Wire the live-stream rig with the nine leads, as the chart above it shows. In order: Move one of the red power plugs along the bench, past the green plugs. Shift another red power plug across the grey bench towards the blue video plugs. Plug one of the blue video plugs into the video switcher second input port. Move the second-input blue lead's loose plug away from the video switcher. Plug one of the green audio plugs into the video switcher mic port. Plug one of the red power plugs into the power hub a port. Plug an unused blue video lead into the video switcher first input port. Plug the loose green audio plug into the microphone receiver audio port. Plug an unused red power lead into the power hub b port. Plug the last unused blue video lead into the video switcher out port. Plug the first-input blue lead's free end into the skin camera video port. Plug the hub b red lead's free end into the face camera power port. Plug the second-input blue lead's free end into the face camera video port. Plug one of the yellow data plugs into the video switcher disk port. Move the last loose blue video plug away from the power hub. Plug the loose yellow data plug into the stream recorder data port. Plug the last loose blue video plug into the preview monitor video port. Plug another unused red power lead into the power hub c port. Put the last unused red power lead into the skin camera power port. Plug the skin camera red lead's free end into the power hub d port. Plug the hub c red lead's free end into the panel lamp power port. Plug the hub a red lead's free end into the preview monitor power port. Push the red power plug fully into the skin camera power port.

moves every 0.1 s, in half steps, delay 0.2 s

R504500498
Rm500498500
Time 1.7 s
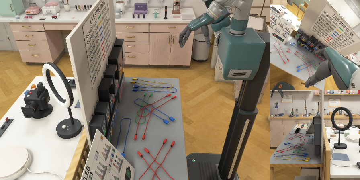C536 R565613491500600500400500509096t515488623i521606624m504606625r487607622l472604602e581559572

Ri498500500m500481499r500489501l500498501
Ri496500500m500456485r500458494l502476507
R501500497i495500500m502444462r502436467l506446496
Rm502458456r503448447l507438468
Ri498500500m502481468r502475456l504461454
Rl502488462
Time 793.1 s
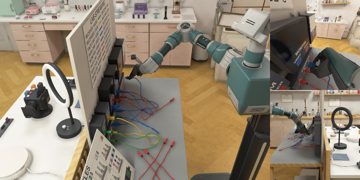C536 R486697563439579506510500599006t516532624i516561625m507545562r490543556l478542551e573635585

R503498497500500500500
hold
R501496497
R496496502504498505500
R492496501507498506500
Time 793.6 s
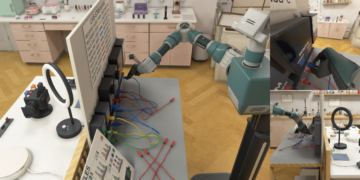C536 R484697563439579505509500600006t516532624i516561625m507545562r490543556l478542551e572635584

R486498502506498504500
R481498501
R483498501
R489498500
R496498500
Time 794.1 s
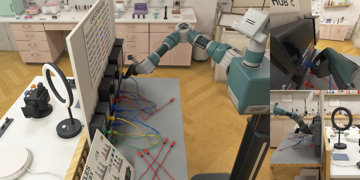C536 R480697564436577507508497600006t516532624i516561625m507545562r490543556l478542551e570635583

R498498501
hold
hold
hold
R499498498
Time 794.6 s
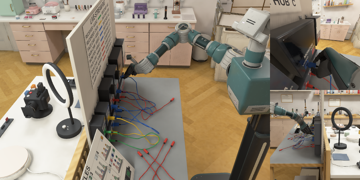C536 R479697564436577507508497600006t514532624i516561625m507545562r490543556l478542551e569635582

Rt505523492
hold
hold
hold
hold
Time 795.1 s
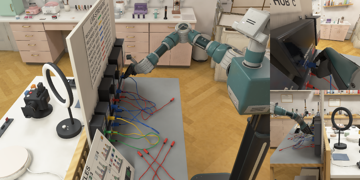C536 R479697564436577507508497600006t514532624i516561625m507545562r490543556l478542551e569635582

hold
hold
hold
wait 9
Rt505523491i504478491
hold
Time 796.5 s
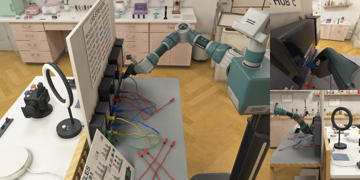C536 R479697564436577507508497600006t515532624i516561625m507545562r490543556l478542551e569635582

hold
hold
hold
hold
Rt506522492i501477490
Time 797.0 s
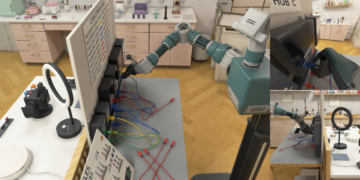C536 R479697564436577507508497600005t515533624i519561626m507545562r490543556l478542551e569635582

R498498496500502500500t507528488i503471486
R491498495500506500500t508535483i504465481
R489498494501508502500t508536482i506465481
R490498496501510502500
R490498496500508500500
R492498497500504500500
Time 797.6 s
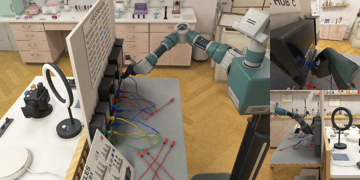C536 R478697564437577510512497599005t515533624i515561625m507545562r490543556l478542551e567635580

hold
R493500499
hold
R493500499500500504500
R495502498502502514500
R494506496504502524500
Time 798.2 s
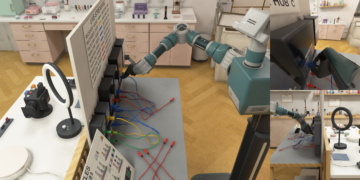C536 R478696563437577512515497599004t515533624i515561625m507545562r490543556l478542551e566635579

R494506496505502528500
R492504497504502526500
hold
hold
hold
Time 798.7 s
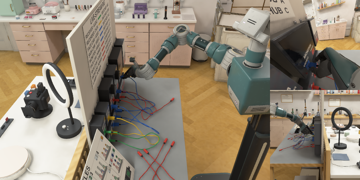C536 R478697563424564515517497598004t515533623i515561625m507545562r490543556l478542551e566638580

R490498498503502512500
R490500498505506522500
R490502496506506526500
R490502496506506524500t510535482
R488498496504504516500
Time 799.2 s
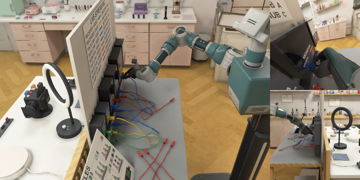C536 R478697563420558518520497598004t514534623i515561625m507545562r490543556l478542551e565639579

R488498498
Rt510534483
hold
Rt510535482i508463480
R487496499
R485496500t510536481i509462479
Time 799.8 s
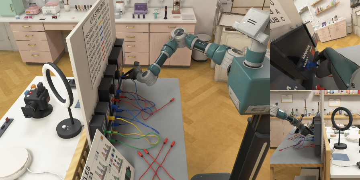C536 R478698563416549522523497597004t515534623i515562625m507545562r490543556l478542551e564641578

R483496501
R481498501
Rt505536481i508462478
Rt506538481i509460478
hold
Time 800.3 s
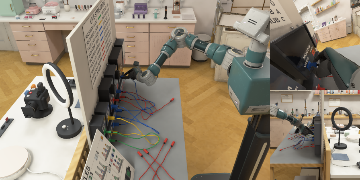C536 R478697563416549522523497597004t515534623i515562625m507545562r490543556l478542551e563641578

R485500500
Rt507536482
R489500500498500496500t507535483i508460479
R494498500497500488500
R494498502493500477500t507533484i508461480e502482499
R494498502491500473500
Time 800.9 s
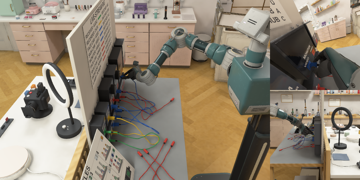C536 R477697563417551521523497597003t512535623i515563626m507545562r490543556l478542551e563641578

R496498500494500481500
Ri508462481
hold
hold
R497500499t505526489i506469486l500500499
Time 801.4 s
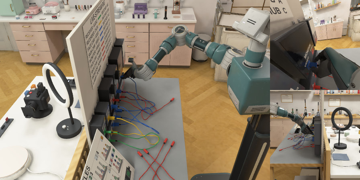C536 R477697563425564519523498597004t513535623i515563626m507545562r490543556l478542551e564638578

R499500498500502500500t505521493i505474490
R501500497500516500500t504517494i504478492
R500500496500532500500t503514496i503481494
R501500493502538499500t503514496i503484495
R502500495502538499500t503512497i502486496
R503500497500526500500t503511497i502487496
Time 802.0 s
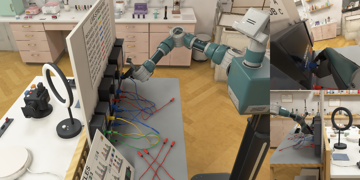C536 R477697562429564529537498593005t512533624i515562626m507545562r490543556l478542550e561638574

Ri501488496
Rt504510497
Ri502489497
R503500503t504509498i502491498
Rt503508498i501492498m500500501l500500501
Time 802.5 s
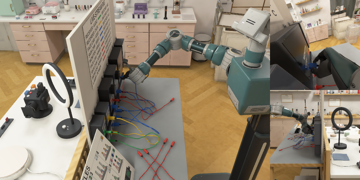C536 R477697562434564539549499587006t512532624i515562626m507545562r490543556l478542550e556639569

R502500506t503507499i500493498r500500501
R501500508m500500502r500499502l501499502
Rt503507499i500494498m500500502
R503500507m500500503r500499502l501499502
R501500508t504507499i501495499
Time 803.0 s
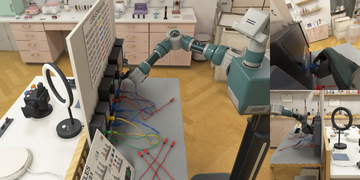C536 R477697563434564539549499587007t512530624i515561626m507545564r490543557l478541552e556639569

hold
Ri501496499m499500501r500500501l500500501
hold
Ri500496499m500499501
R502500504502500499500r500499501
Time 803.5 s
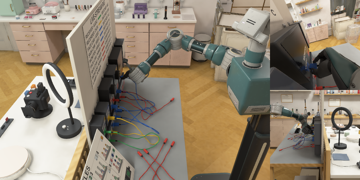C536 R477697563434564539549499587008t512529625i516561626m507544566r490542559l479541553e556639569

R504500505502488499500m500500501
R504498505500474500500
R505498507500468500500
R506498504501468502500
R505498502501468502500
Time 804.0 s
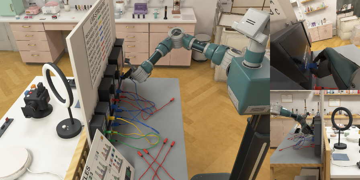C536 R478697563430564530538498592008t513530625i515562626m506544567r490541560l478541554e559639572

R505498502500468500500
R504498500500480500500
hold
hold
Rt500506498l501500501
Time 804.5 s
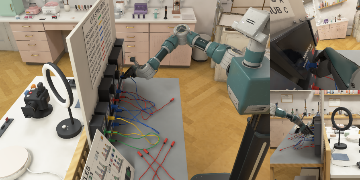C536 R478697564424564513515498599007t515531625i515562626m506544568r490541560l478541554e568638581

R503498497500498500500t500505499i501496499l500500501
R503498497500486500500t500501500i500498500l500499500
R504498498500474500500t500499500i500500499l500500499
R506498498500466500500t500498500i500501500e541496531
R506498498500466500500t500498500
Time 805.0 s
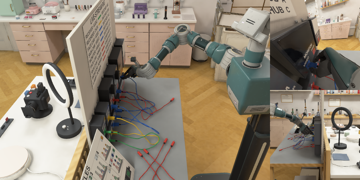C536 R478697563424564508509498600008t515531625i515563626m506544568r490541560l478540555e569638582

R503496497500466500500
R503498497500468500500
R503498497500480500500t500501500e530516520
hold
R500498496t500501500i500498499
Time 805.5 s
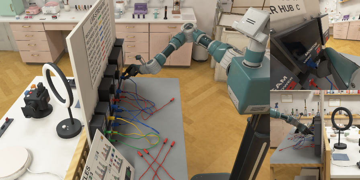C536 R479697563425564486480498598011t515529625i515565627m506544568r490541560l478540554e580638590

Rm500500502r500500502l500500502
Rt500501499m500499503r500499503
Ri500499500m500499504r500499504
R504498500t500501500m500499504l500500502
R504498500t500501500m500500502r500500502
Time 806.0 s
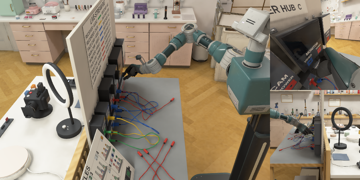C536 R479697562425564485478498598008t515530625i515564626m506544570r490540562l478540556e581639591

Rm500500502r500500502l500500502
Rm500501502
hold
Rl501499502
hold
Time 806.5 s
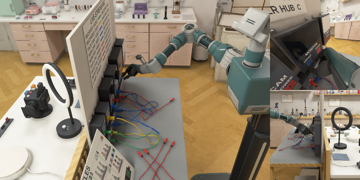C536 R479697562425564485479498598007t515531624i515563626m506543574r490540566l478540558e582639592

Rl500499501
hold
R506500498t500502500i500498500
R520504496500506496500t500504499i501494499m500500499l501500500
R538510493502514490500t500502500i500498500m500499500
R549518488503520486500
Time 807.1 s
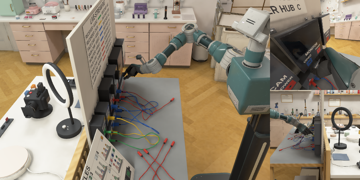C536 R479697562425564485479498598007t515531624i515563626m506544574r490540566l478539559e582640592

R555526486501524482500
R548532486499528483500
R543536489499530483500m500501500
R540536488499530483500e465500478
R538536488498528486500e467502477
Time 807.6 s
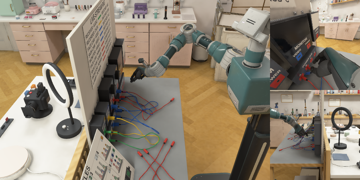C536 R491703561432573499497499600003t515534624i516560626m506543574r490540566l479539559e578640590

R533540491497526488500e469508478
R527544493497522488500
R517542495497514493500
R508538494498506496500
R506524498
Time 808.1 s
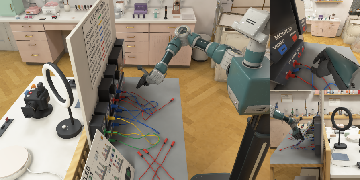C536 R500713560442581512520500598003t515533624i516560626m506544574r490540566l479539559e570641584

hold
R501498497
hold
hold
hold
R501498497
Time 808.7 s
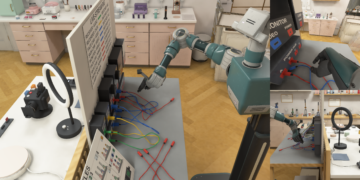C536 R501720559445583513524500597003t515533624i516560626m506544574r490540566l479539559e568644582

R498498496
hold
hold
hold
R500508494500514500500t500497500i500503500
R495516489500526500500
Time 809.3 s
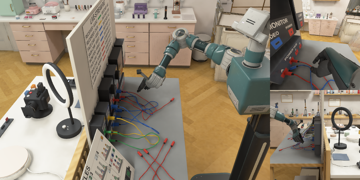C536 R501720559445583513524500597003t515533624i516560626m506544574r490540566l479539559e567644582

R494520485500530500500
R494518485501532502500
R495520487501532502500
R495520487500532500500
R493518488500532500500
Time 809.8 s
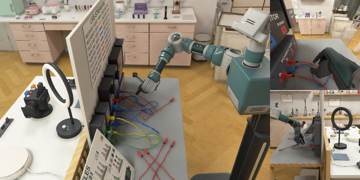C536 R499724557450582526546500589008t515531624i516563626m506544575r490540566l479539559e560647575

R493516488500530500500
R499510492500518500500
hold
R504500498
hold
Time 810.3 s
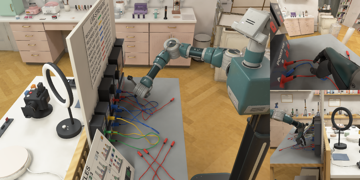C536 R497729555457583537565500576008t515531624i516563626m506544575r490540566l479539559e553653566

R501502497
R501514497
R501528497
R502534499
R502530499
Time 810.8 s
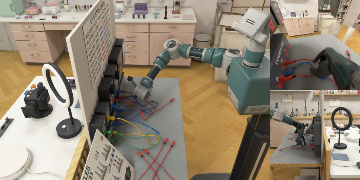C536 R498731555457583537565500576008t515531624i516563626m506544575r490540566l479539559e553653566

R502522499
R501516497
hold
R502502499
hold
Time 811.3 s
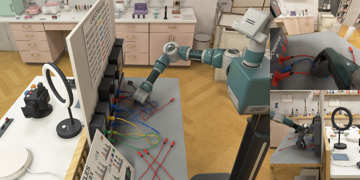C536 R497738555457583537565500576008t515531624i516563626m506544575r490540566l479539559e552657564

hold
R503500497t500503500i500496500
Rt500506500i500494500
R501500497i501494500
R502500499t500505500i501493500
Rt499505500i501493500
Rt499505500i501493499
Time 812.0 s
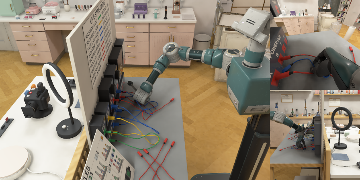C536 R497738555457583536565500576002t516534625i516558626m506544575r490540566l479539559e552658564

Rt499506500i501492498
Rt499508499i501493498
Rt499509499
Rt499508497
R503498501t500512496i502490497m500500498r500501498l500500498
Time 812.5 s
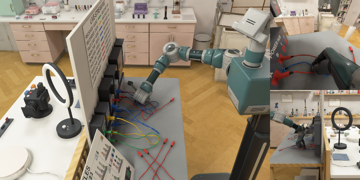C536 R497738555457583536565501576000t516537626i517552626m506544575r490540566l479539559e552658564

R504494498t500517493i502484494m500500497r500500497
R508482494m500500497l500500497
R512470488t500513496i502489496m500500497r500500497
R514464488t500510497i501493497m500500497r500500497l501500498
R512464488m500500497r500500497l500501498
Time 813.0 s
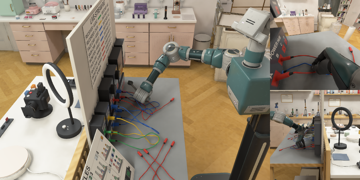C536 R498737555457583536565500576000t515539625i516551626m506544572r490540564l479539557e553657564

R510478492m500500497r500500497l500500498
R505492496m500500497r500501498l500501498
Ri502490497
Rr499502499
hold
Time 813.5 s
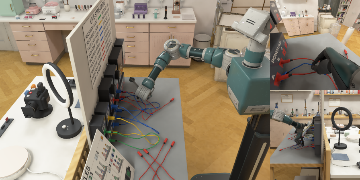C536 R500730553457583536565500576000t515541625i516554626m507544567r491540560l479540554e553654566

hold
hold
hold
hold
R517492504500498500500
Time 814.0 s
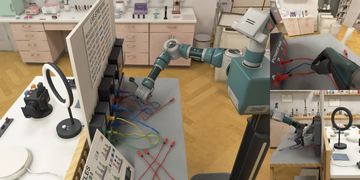C536 R500730553457583537565500576000t515540625i517553626m507544566r490542559l479541553e553654566

R535484511500494500500e517480525
R551472518500492500500e529474540
R557462522500492500500
R546444518499494498500
R531428511498496494500
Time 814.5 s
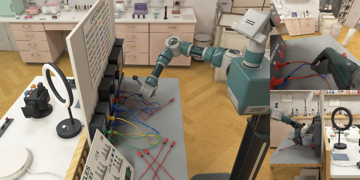C536 R506727555456583535562500578000t515540625i517553626m507544566r490542559l479541553e557650571

R518426506i501490497
R512436504498500496500i501491497e519462514
R509450501498500496500i501491497e510458504
R506462500t501511497i502490497m500500499r500500499l500500499e508470503
R504478498t501513496i502489496m500500498r500501498l500501499
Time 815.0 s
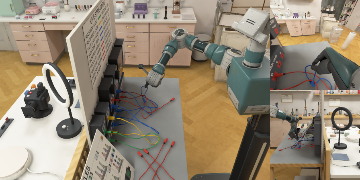C536 R513713558457584532560500580000t515539625i517552626m507544566r490542559l479541553e566641580

R502492499500502500500t501514495i502488495l500501498
R502498499t501515495i502486495m500501498r500501498
Rt501516494i503484494
hold
Rm500500499
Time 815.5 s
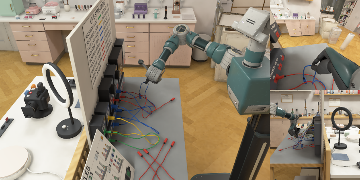C536 R514706559458585531560500580000t515540625i517552626m507544564r490543557l478542552e567637580

hold
Rt501518494i493490495
Ri495494497
Ri498495497
Rt508508498i501493497
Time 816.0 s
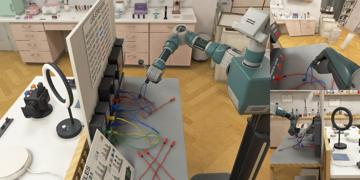C536 R514706559458585532560500580000t513547623i523541622m507545563r490543556l478542551e567637580

Rt508508498
Rt506494503i497508503m500499502r500500501l501499501
Rm500499506r500498505l501498504
Rm500499508r500498507l501498505
Rm500499508r500498506l500499505
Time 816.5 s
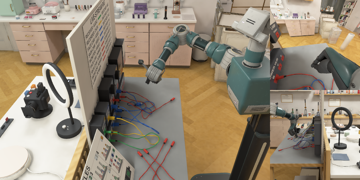C536 R514706559458585532560500580000t508549622i519543623m506545563r490543556l478542551e567637580

Rt507496501i500506502r500499504l500499504
Rm500500503r500500503
Rt506496501m500500502l500500502
Ri500506502
Rr500500501
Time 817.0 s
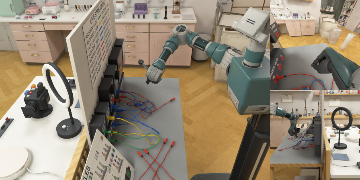C536 R514706559458585532560500580000t508547622i518545624m506543572r490540564l479539558e567637580

Ri500507502
Rt504495501i500507502
hold
Rt504496501i500507502
Rt504498501i501506502
Rt504499501i501506502m500500499r500500499l501500499
Ri501506502m500500498r500500498
Rl500500498
R503498501t503498501l500500499
R502490516500504500500
R502482536500510500500i501507503
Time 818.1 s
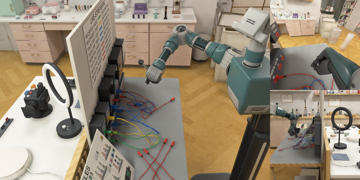C536 R514706559458585532560500580000t509546622i520544623m506543572r490540564l479539558e567637580

R500482558500516500500
R499490576500520500500
R499500585500524500500t502499500i501502501
R501512582500526500500m500500498r500501498l500500499
R504532557503522501500t502500500l500501498
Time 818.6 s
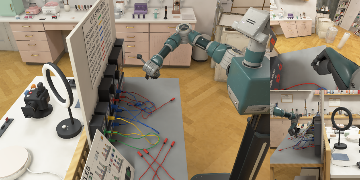C536 R514703571462585535568500573000t509546622i521548625m506543572r490540564l479539558e572637585

R506544530503516503500m500500497r500501498
R504542509503510503500r500500498
R506534498503506501500l501500499
R509526485503504501500e485506489
R514524477
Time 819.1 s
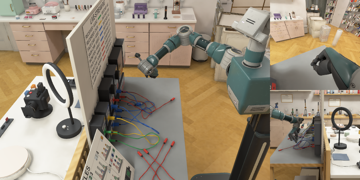C536 R514711585468585543580500560000t510545621i521548625m506543569r490541562l478540556e573642586

R518530464501500502500
R523540456503500501500
R527546450503500503500
R526548448
R526544452
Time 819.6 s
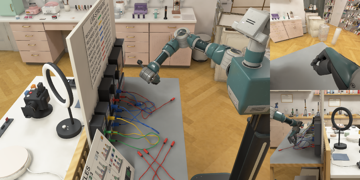C536 R518720578468583545581500559000t510545621i521548625m506543569r490541561l479540555e569645583

R523536460t502500501
R520526470i499500500
R515518479
R508508488i499501500
Rt503499500m500500501r500500501l500500501
